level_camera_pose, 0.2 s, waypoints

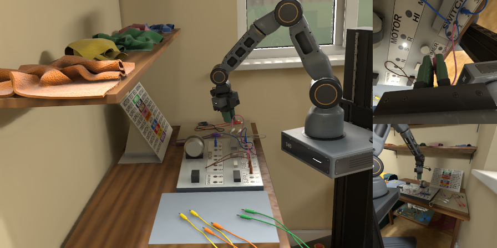R 142 495 1573, 17 98 5, 82 -17 55, 10. Base. Camera 676, -2 31 95, 100 6 0
R536624643517598505582483555010 B500500500

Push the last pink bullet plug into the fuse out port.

R542626626530593480574491566000
